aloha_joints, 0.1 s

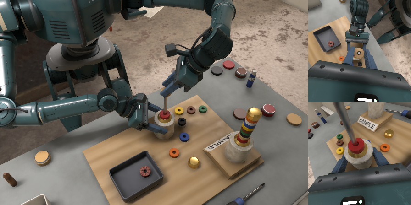R joints 60 15 -85 97 -141 36 -155, 448 168 70, 34 77 -53, 92 -40 1, 71. L joints 97 48 -88 87 -52 92 -80, 450 172 234, -31 -48 -82, -84 55 0, 30. Torso joints 362. Base. Camera 932 -81 784, -60 27 -75, 40 92 0
[1.687, 0.831, -1.528, 1.515, -0.899, 1.614, -1.404, 0.27, 1.042, 0.253, -1.477, 1.701, -2.461, 0.632, -2.700, 0.65, 0.362, 0.000, 0.000, 0.000]

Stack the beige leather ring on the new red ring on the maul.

[1.679, 0.833, -1.530, 1.519, -0.904, 1.606, -1.408, 0.00, 1.040, 0.254, -1.476, 1.701, -2.464, 0.630, -2.700, 0.56, 0.362, 0.000, 0.000, 0.000]
